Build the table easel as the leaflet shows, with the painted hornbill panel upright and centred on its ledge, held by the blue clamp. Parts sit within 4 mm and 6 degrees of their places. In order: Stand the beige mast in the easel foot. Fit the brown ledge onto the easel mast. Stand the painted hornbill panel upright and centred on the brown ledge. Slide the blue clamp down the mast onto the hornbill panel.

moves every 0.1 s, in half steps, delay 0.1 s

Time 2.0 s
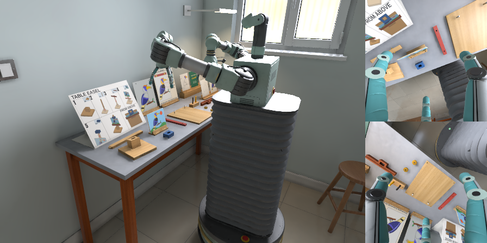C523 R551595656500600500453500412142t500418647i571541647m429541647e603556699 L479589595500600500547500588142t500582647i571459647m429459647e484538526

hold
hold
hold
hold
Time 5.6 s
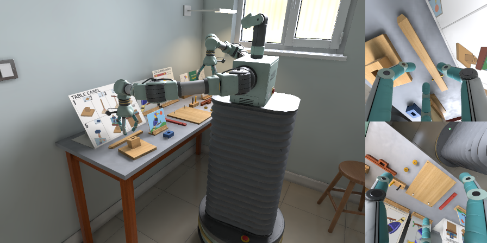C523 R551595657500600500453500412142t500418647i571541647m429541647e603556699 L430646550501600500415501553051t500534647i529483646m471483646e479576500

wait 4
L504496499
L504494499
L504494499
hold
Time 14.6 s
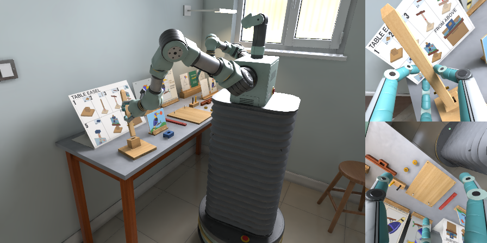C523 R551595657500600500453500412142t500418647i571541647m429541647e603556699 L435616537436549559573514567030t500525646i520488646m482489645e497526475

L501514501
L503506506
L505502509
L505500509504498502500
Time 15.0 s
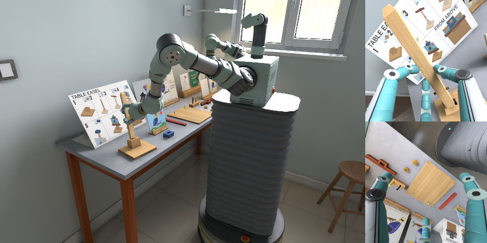C523 R550595657500600500453500412142t500418647i571541647m429541647e603556699 L435619538434547559572516568030t500525646i520489646m482489645e495530476

L505498503508498503500t500496499i497501499m503503499
L509496489518496508500
L513494472526494511500
L518494463533494513500
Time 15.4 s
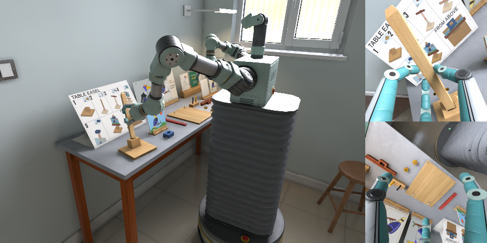C523 R551595657500600500453500412142t500418647i571541647m429541647e603556699 L435619539433543560571514569029t500525646i519488646m483489645e495532475

L518494460537494515500
L518498460537496515500
L518502460535496515500t500495499i500502500m500504500
L515506468525498510500
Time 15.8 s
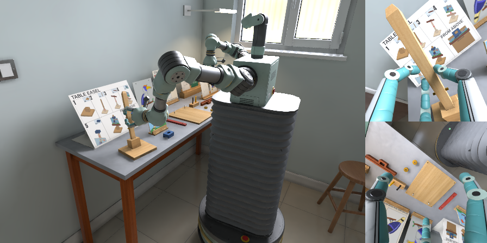C523 R551595657500600500453500412142t500418647i571541647m429541647e603556699 L438619533428526564567506574028t500525646i518488645m484488645e499545460

L511510479
L506508489
L506506495
L503502497
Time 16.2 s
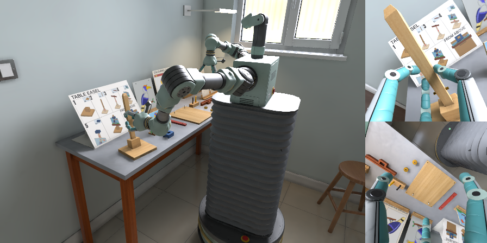C523 R550595657500600500453500412142t500418647i571541647m429541647e603556699 L439620528426515566567501575029t500525647i518488646m483489646e502554453

hold
hold
Li502502500m501504499
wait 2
L507510496501498501500
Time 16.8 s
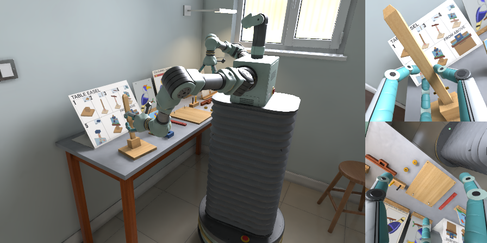C523 R550595657500600500453500412142t500418647i571541647m429541647e603556699 L439621528426515566567501575029t500525647i519488646m483489646e502555453

L510524491504496504500
L512534489
L509530492
L507518496
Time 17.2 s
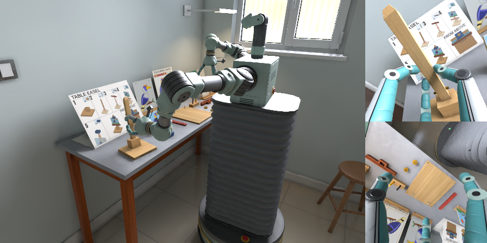C523 R551595657500600500453500412142t500418647i571541647m429541647e603556699 L440625527425513565565501576029t500525647i519488646m483489646e502558453

hold
L504502499
hold
hold
Lt500496499m499503500
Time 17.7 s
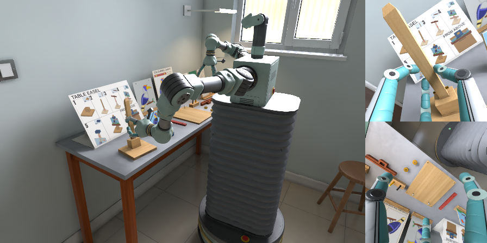C523 R551595657500600500453500412142t500418647i571541647m429541647e603556699 L441627527425512565565501576029t500525647i520489646m484489646e501560453

Lt500499500i500501500m500501500
Lt500501500i501500500m499500500
Lt500502500i502499500m498499500
Lt500503500i503498500m496498500
Lt500504500i504498500m496498500
Lt500502499i502498500m494497500
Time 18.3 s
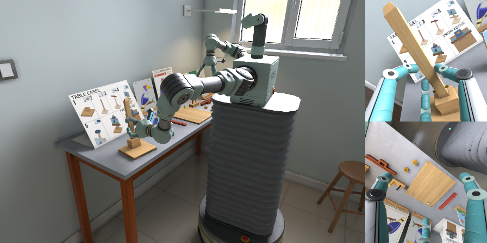C523 R550595657500600500453500412142t500418647i571541647m429541647e603556699 L441627526425513565565501576036t500529647i523487646m482488646e501561453

Li502499500m494498500
Rt500504500i497498500m503498500 Lt500502500i503498501m493497501
R504500504t500512500i490494500m510494500 L510494494t500503500i504497501m494498501
R505502509t500512500i490494500m510494500 L519494486t500503500i504498500
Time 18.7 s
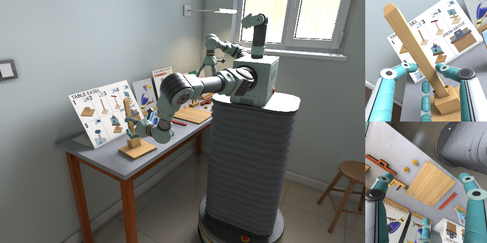C523 R551595657500600500453500412142t500421647i568539647m432539647e603556699 L441627527425513565565501576045t500531647i526485647m475485646e501560453

R507506520t500509499i491495499m509495499 L536492474m497499500e524498476
R508512530t500506500i491495500m509495500 L550492466e536496462
R509520543500498500500t500505500i490494500m510495500 L562494464e542502460
R511526554499496501500t500505500i490494500m510494500 L566494466e542496460
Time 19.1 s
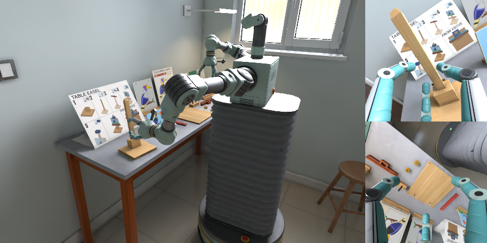C523 R551597660500600500453500412113t500434647i555532647m445532647e606557699 L446626522425513565565501576051t500533647i529484646m471483647e505560449

R513536566497494503500t500507500i490494500m510494500 L555498472e530496473
R516542575496490504500t500508500i490494500m510494500 L541496480
R517548582496488504500t500508500i490494500m510494500 L523496490
R518550583494486505500t500508500i490494500m510494500
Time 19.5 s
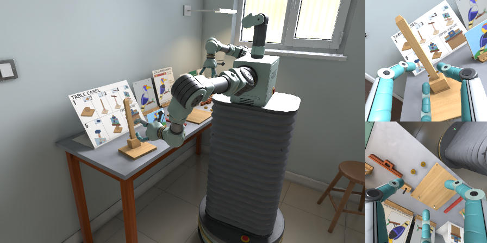C523 R553603671499600498457498410088t500443647i543525647m457525647e614560701 L455626518425513565565501576051t500534647i529484646m471483647e511560444

R518552583494486505500t500508500i489494500m510494500
R518554583495486507500t500509500i489494500m511494500
R519554582495486507500t500511500i490494500m511494500
R519554582497486505500t500512500i495497500m505497500
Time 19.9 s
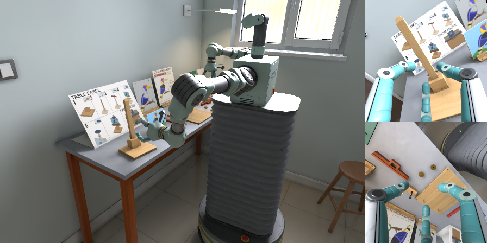C523 R555612685496600494464493407061t500454647i530517647m470518647e624565701 L455626518425513565565501576051t500534647i529484646m471483647e511559444

R519552582497486505500t500512500i496498500m504498500
R518552583497486505500t500509500i499499500m501499500
R518552583495486507500t500505498i491495497m510494497
R518552583495486507500t500503500i499500500m501499500
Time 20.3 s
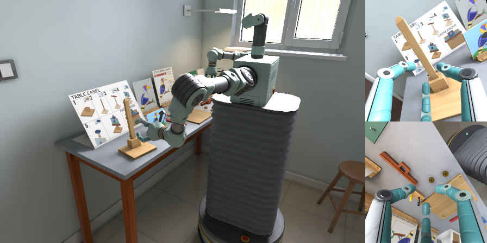C523 R558621699494599491472489404045t500467647i525514647m475515647e631568701 L455626518425513565565501576051t500534647i529484646m471483647e511559444

R518550583497486508500t500505499i495497498m505497498
R516548585497486508500t500510498i491495496m509495496
R516548585497486508500t500500501i501500500m499501500
R516546585495486507500t500498501i506503502m494504502
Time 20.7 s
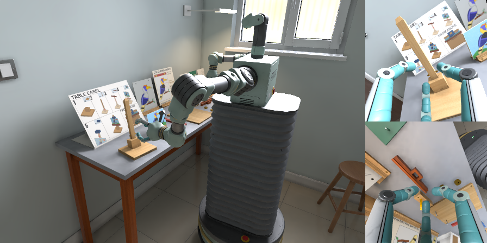C523 R560630713491599487481485403027t500475645i517510644m483510644e633571700 L455626518425513565565501576051t500534647i529484646m471483647e511559444

R517544579497486505500
R514540573497488505500
R511536560
R507532550500494503500
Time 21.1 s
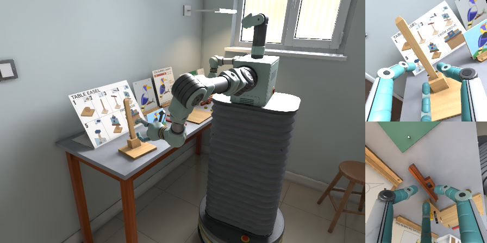C523 R562638726489598483489482402040t500472646i524514646m476514646e631573701 L455626518425513565565501576051t500534647i529484646m471483647e511559444

R505530536
R502526523
R502520511
R500514503
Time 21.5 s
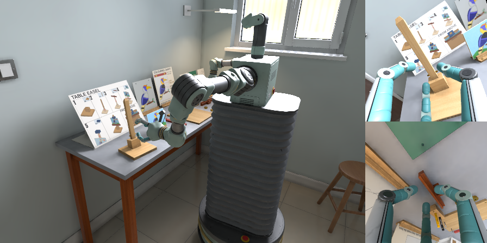C523 R563643732488598483491482402041t500472646i524514646m476514646e627575701 L455626518425513565565501576051t500534647i529484646m471483647e511559444

hold
hold
hold
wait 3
R503496497
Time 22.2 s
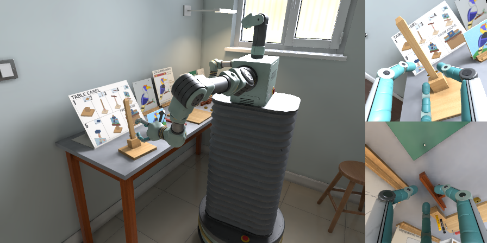C523 R563645733488598483491482402041t500472646i524514646m476514646e626576701 L455626518425513565565501576051t500534647i529484646m471483647e511559444

hold
R503494497
hold
hold
hold
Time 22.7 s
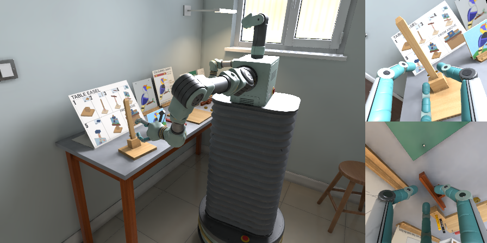C523 R563644732488598483491482402041t500472646i524514646m476514646e626576701 L455626518425513565565501576051t500534647i529484646m471483647e511559444

R499516493
R496532487499500501500t500504500i497499500m503498500
R495550483i496498500m504498500
R495552486t500504500m504498500
R496546487t500504500i496498500m504498500
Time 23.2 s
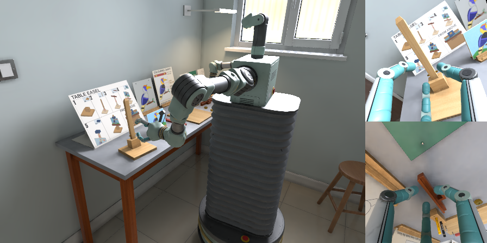C523 R562649731488598483491482402036t500475646i522513646m478513646e626578701 L455626518425513565565501576051t500534647i529484646m471483647e511559444

R498534491t500504500i496498500m504497500
R499522493t500504500i496498500m504497500
R499512496t500504500i496498500m504497500
R500506497t500504500i501500500m504498500
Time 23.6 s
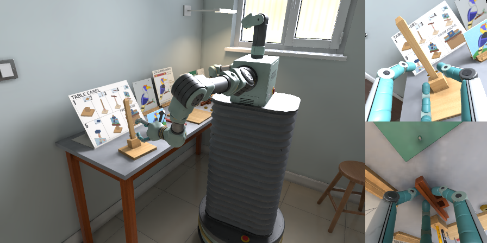C523 R562656730488598483491482402026t500479646i518511646m482510646e625581700 L455626518425513565565501576051t500534647i529484646m471483647e511559444

Rt500499500i501500500m505498500
Rm505498500
Rm505498500
Rm505497500
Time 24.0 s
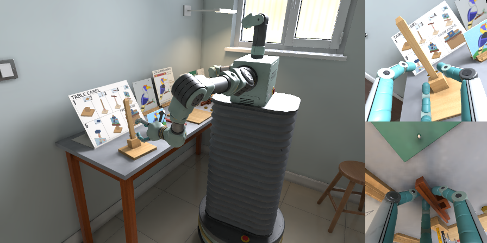C523 R562657729488598483491481402023t500481646i520511647m486508647e625581700 L455626518425513565565501576051t500534647i529484646m471483647e511559444

Rt500501500i496498499m504498498
Rt500507498i488494495m511495494
Rt500512495i482490491m517492489
Rt500513494i480489489m518492488
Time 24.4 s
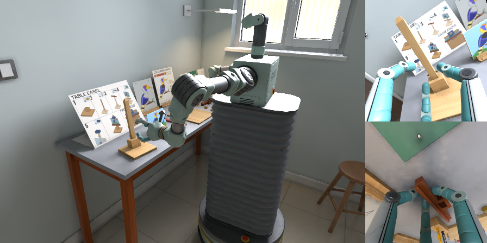C523 R562657729488598483491482402018t500482646i519510647m489504646e625581700 L455626518425513565565501576051t500534647i529484646m471483647e511559444

Rt500511495i479489489m517494490
Rt500508496i478488488m514498493
Ri479488488m514499493
Ri480488489
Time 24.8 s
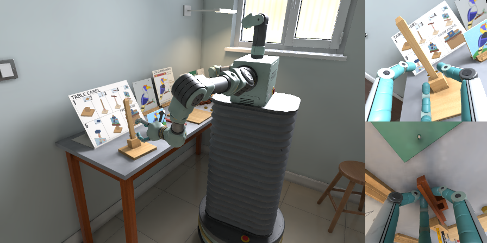C523 R562657729488598483491481402011t500488644i518510646m493498643e625581700 L455626518425513565565501576051t500534647i529484646m471483647e511559444

Ri480487489m515500493
hold
hold
R501486499
R504472496m515502493
